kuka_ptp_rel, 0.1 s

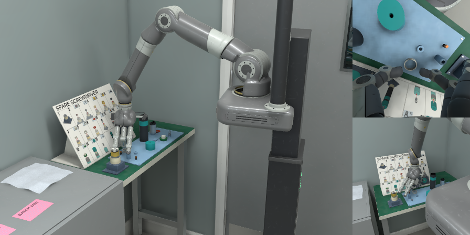R joints 10 61 0 88 -5 38 -129, 641 -89 35, -1 5 -100, -26 96 5, 38, tips 0 -32 158, 30 125 156, 0 29 160, -30 125 157. Torso joints 852. Base. Camera -199 1776 899, 29 -90 -34, -95 -30 0

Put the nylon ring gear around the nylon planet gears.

PTP_REL {A1 0.05, A2 0.48, A3 0.03, A4 -0.34, A5 0.00, A6 -0.15, A7 0.03}
GRIP(37.7)
